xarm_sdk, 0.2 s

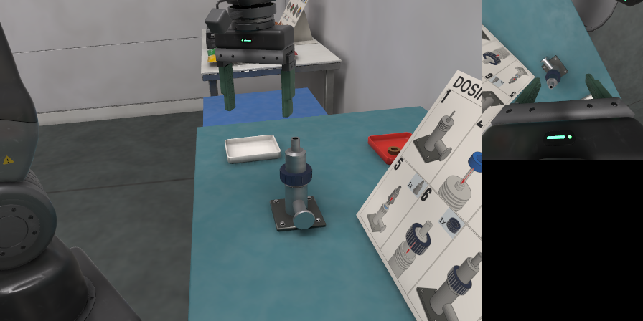R 437 -102 237, 1 0 -100, -38 92 0, 90. Camera 16 -578 461, 56 70 -45, 76 -65 -7
arm.set_servo_cartesian([437.4, -101.8, 237.0, -179.9, 0.3, -157.5])
arm.set_gripper_position(697)

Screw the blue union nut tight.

finish()
